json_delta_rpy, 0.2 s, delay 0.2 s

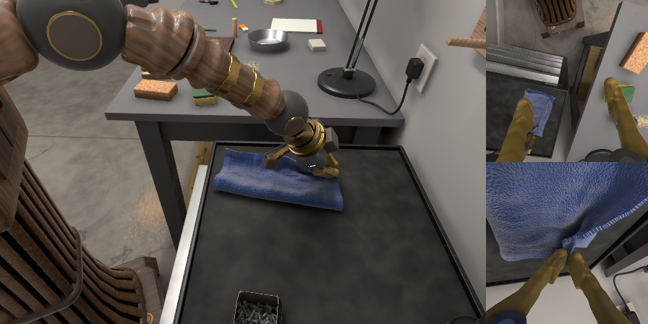R 722 -258 914, 58 1 -82, 44 83 33, 2. L 430 -5 1117, 0 0 -100, 0 100 0, 100. Camera 385 -606 1353, 28 68 -68, 92 -39 -2

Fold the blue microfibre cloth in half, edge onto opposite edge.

{"right": {"position": {"x": 4.9, "y": 7.9, "z": 4.3}, "rotation": {"roll": 0.1, "pitch": -0.6, "yaw": 0.4}, "grip": 0.01}}
